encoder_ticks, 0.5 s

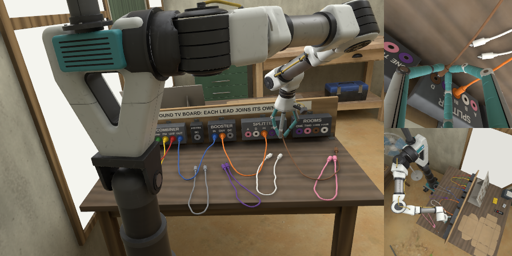R joints 88 54 -120 92 81 -45 -67, 641 -355 67, 24 9 -97, -36 93 0, 8, tips 0 -15 199, 7 5 198, -7 5 198. Torso joints 486. Base. Camera -497 -338 616, 87 29 -40, 27 -96 -11
3054,2657,680,3095,2965,1538,1282,8,0,-15,199,7,5,198,-7,5,198,486,0,0,2048

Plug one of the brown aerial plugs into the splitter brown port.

3044,2658,682,3094,2921,1575,1304,0,0,1,193,2,-7,194,-4,-7,195,486,0,0,2048
